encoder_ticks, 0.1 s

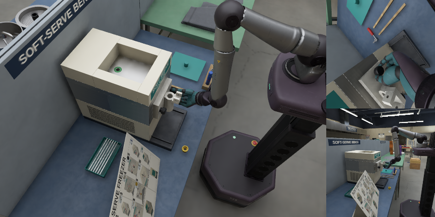R joints -11 73 17 113 -140 68 -36, 536 89 254, 100 -4 -3, -4 -34 -94, 13, tips 12 27 124, 18 66 125, 6 45 70, -10 42 62, -21 41 56. Torso joints 900. Base. Camera 405 802 1188, 14 -53 -83, -95 -31 4
1920,2879,2240,3328,452,2819,1633,13,12,27,124,18,66,125,6,45,70,-10,42,62,-21,41,56,900,0,0,2048

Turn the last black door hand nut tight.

1921,2879,2240,3330,451,2820,1635,0,16,27,124,14,67,125,6,45,69,-10,42,62,-21,41,56,900,0,0,2048
